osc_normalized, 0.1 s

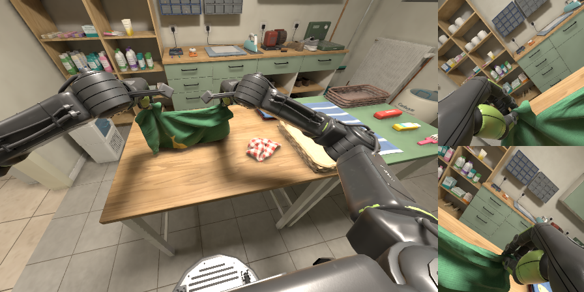R 592 -145 189, 45 0 -89, 89 1 45, 0, tips 20 48 121, 24 59 126, 4 52 123, -12 50 122, -28 52 110. L 564 116 226, 46 0 -89, -89 -1 -46, 0, tips 17 -48 121, 22 -61 126, 4 -55 124, -13 -53 122, -28 -54 109. Base. Head -12 45. Camera 102 -17 471, 69 -15 -71, -21 -98 0

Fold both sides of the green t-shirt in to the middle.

[-0.045, 0.002, -0.048, 0.001, 0.030, 0.000, 1.00, 0.000, 0.000, 0.000, 0.000, 0.000, 0.000, 0.000, 0.000, 0.000, 0.000, 0.000, 0.000, 0.000, 0.000, 0.000, -0.048, -0.002, -0.051, 0.000, 0.029, 0.000, 1.00, 0.000, 0.000, 0.000, 0.000, 0.000, 0.000, 0.000, 0.000, 0.000, 0.000, 0.000, 0.000, 0.000, 0.000, 0.000, 0.000, 0.000, 0.000, 0.000, 0.000]
